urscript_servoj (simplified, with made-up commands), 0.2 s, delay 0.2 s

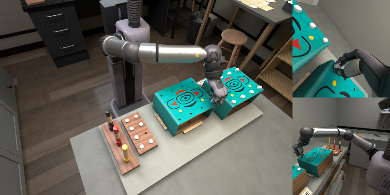R joints 117 1 78 58 -92 -75 57, 605 97 166, -1 0 -100, 100 0 -1, 11, tips 13 27 105, 20 51 105, 5 50 106, -8 35 49. Torso joints 707. Base. Camera 800 -374 708, -50 33 -80, 49 87 4
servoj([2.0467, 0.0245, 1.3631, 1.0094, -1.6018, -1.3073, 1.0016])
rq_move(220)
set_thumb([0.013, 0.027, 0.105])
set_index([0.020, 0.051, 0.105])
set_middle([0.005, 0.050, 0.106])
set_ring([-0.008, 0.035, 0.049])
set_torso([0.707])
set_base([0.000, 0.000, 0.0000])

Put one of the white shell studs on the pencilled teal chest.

servoj([2.0390, 0.0344, 1.3513, 1.0362, -1.6082, -1.2927, 1.0209])
rq_move(255)
set_thumb([0.013, 0.034, 0.103])
set_index([0.019, 0.048, 0.104])
set_middle([0.005, 0.046, 0.104])
set_base([0.000, 0.000, 0.0001])
